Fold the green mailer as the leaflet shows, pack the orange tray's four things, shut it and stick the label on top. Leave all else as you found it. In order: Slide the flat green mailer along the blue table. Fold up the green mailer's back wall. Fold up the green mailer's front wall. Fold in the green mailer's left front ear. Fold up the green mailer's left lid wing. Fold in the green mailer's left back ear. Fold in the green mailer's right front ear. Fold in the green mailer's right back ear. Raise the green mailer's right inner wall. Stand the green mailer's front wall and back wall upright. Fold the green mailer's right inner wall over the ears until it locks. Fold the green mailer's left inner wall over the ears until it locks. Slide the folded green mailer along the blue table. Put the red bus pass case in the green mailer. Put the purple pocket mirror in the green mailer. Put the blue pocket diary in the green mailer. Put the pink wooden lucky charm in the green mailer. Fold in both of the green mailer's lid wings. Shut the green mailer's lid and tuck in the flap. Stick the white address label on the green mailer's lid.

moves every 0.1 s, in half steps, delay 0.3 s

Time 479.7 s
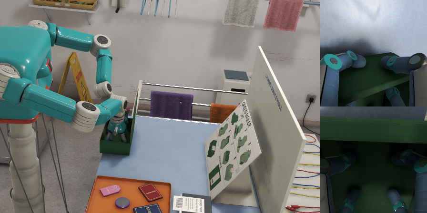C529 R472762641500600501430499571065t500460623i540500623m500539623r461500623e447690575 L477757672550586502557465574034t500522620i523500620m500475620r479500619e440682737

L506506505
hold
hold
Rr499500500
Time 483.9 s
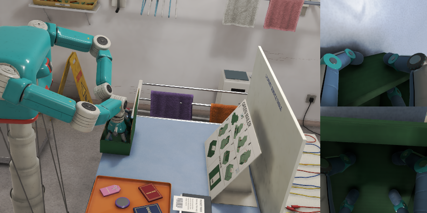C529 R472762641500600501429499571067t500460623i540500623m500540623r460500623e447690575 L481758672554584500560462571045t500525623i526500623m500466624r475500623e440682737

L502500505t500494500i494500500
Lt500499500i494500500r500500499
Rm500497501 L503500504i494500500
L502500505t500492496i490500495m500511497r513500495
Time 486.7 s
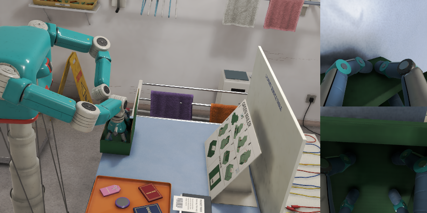C529 R472762641500600501429499570067t500460623i540500623m500540623r460500623e447690575 L481758674562579502554456572018t500512621i511500620m500480620r483500622e439685738

L499516502t500500499m500498500r505500498
L499520502500500496500r504500498
L499524502499498493500i501500500
L498528504t500500501r503500499
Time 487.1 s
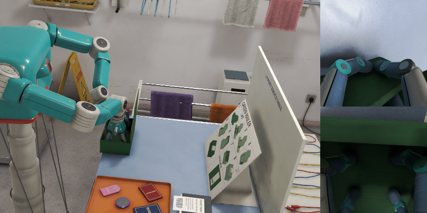C529 R472762641500600501429499571066t500460623i540500623m500540623r460500624e447690575 L481758674565576502552454572022t500512621i512500621m500476621r483500622e439685738

Rm500495500r499500500 L499532506500498491500
L499536506501500489500
L501538507502500487500
L500542509500498487500
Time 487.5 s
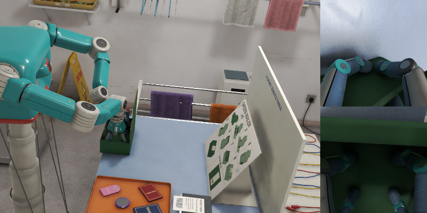C529 R472762641500600501429499571066t500460623i540500623m500540623r460500624e447690575 L481758674565576502552454572024t500513621i513500621m500475621r483500622e439686738

L500542509501498485500
Ri498500501
hold
Rm500494500
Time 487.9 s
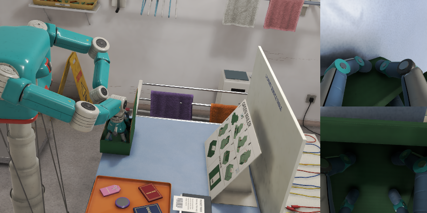C529 R472762641500600501429499571066t500460623i540500623m500540623r460500623e447690575 L481759674564577501553454572024t500513622i513500621m500475621r483500622e439686738

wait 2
L500538509501498485500t500492496i489500495m500511496r515500493
L501534507500498487500t500487492i482500489m500519491r522500487
R499520497 L502526505500500491500t500496496i491500495m500511496r513500493
L501518503501500494500t500513501i511500501m500492502r495500499
L499508502501500498500t500524502i524500503m500481505r482500501
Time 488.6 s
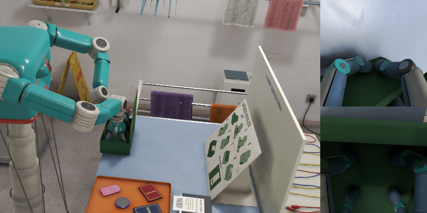C529 R472762641500600501429499571066t500460623i540500623m500540623r460500623e447690575 L481759674563577502553455572018t500511621i511500620m500479620r484500622e439686738

L500500500500500500500t500525503i526500503m500479505r480500501
L504494497498502499500t500516501m500485503r481500501
L502490496498502499500i509500501m500493501r491500501e503490499
L498488499t500501500m500498500r497500500
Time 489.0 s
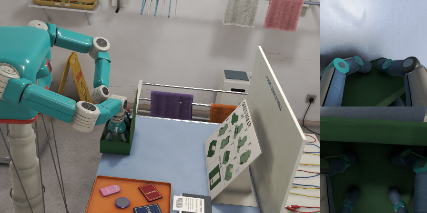C529 R472762641500600501429499571066t500460623i540500623m500540623r460500623e447690575 L480759674560580502555457571037t500525622i523500622m500474621r476500622e439685738

L494482499r501500500
L488470501
L482458500500500500500
L477450502501500503500
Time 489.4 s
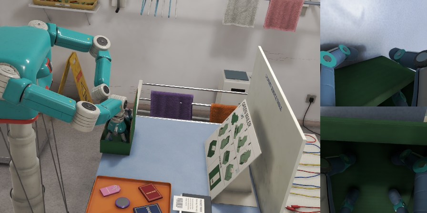C529 R472762641500600500429499571066t500460623i540500623m500540623r460500623e447690575 L480757674560580501556457571058t500536623i536500623m500464623r463500623e439683739

L472444506501502507500e503460517
L468436519500506513500e498444535
Ri498500500 L462434535500510518500e489440548
L460438556499508515500e475442571
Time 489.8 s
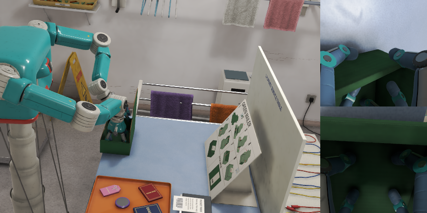C529 R472762641500600500429499571066t500460623i540500623m500540623r460500623e447690575 L475748674559581501557458571058t500536623i536500623m500464623r464500623e440676742

L461442572500504509500e466446577
Re496512500 L463448578500502504500e456452578
L466454575e450456576
L477464558
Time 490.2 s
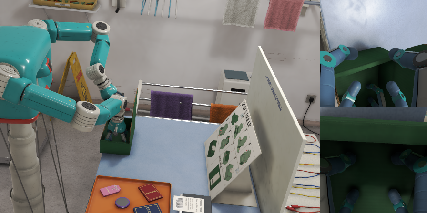C529 R472762641500600501429499571066t500460623i540500623m500540623r460500623e447690575 L467734683551586497564464567058t500536623i536500623m500464623r464500623e435664756

Rm500494501 L485478537
Ri498500501r499500501 L494490517
R500518496 L500496504
Rm500495501
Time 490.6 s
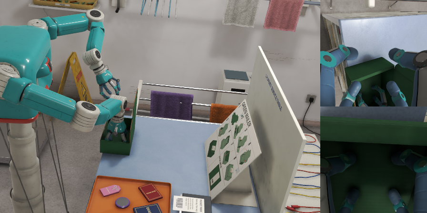C529 R472762641500600501429499571066t500460623i540500623m500540623r460500623e447690575 L460726698550587497565464567058t500536623i536500623m500464623r464500623e426656768

hold
L502500501
hold
B502500499
Rm500496500 B503500497
B504500496
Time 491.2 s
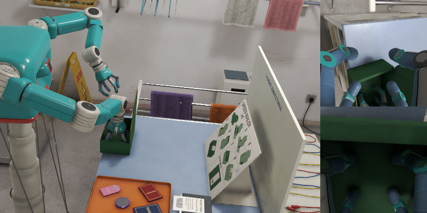C529 R472762641499600501429499571065t500460623i540500623m500539623r460500623e447690575 L460725699550587497565464567058t500536623i536500623m500464623r464500623e425656769

Rr498500501 B505500494
Rr497500501 B506500492
Rm500498500 B507500491
Rm500499500r496500501 B508499492
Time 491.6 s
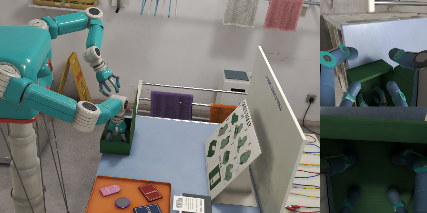C529 R473762641499600501429499571064t500460623i541500623m500538623r462500623e448690575 L461725699550587497566464567058t500536623i536500623m500464623r464500623e428656769

Rm500500501 B509499492
Ri501500501 B510499492
Rm500501501 B510498492
Ri502500501m500501501r497500501 B510498492
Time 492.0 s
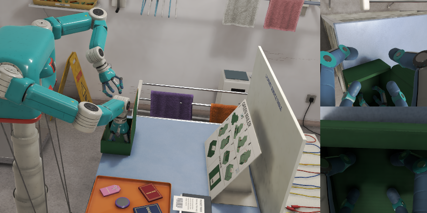C529 R476762639500600501431499573063t500460623i538500623m500537623r461500623e450690573 L466725697550587496567464565058t500536623i536500623m500464623r464500623e434656768

B510497493
Ri503500501 B511497493
Ri504500501m500500501r498500501 B511497494
B510496495
